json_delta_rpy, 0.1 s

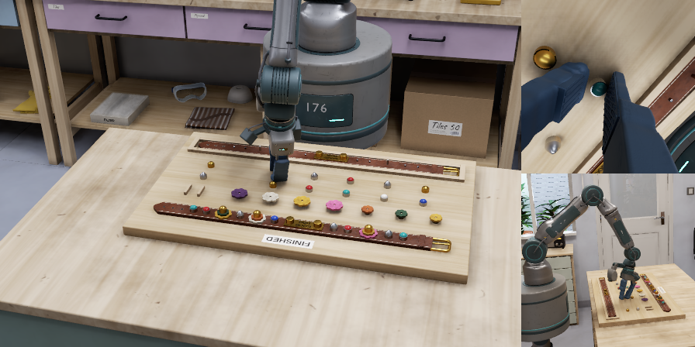R 461 -91 38, -31 -8 -95, -92 -22 31, 20. Camera 1890 63 888, -85 -11 -51, -11 99 -3

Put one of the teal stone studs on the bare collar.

{"arm": {"position": {"x": 0.4, "y": -0.2, "z": -0.3}, "grip": 0.14}}
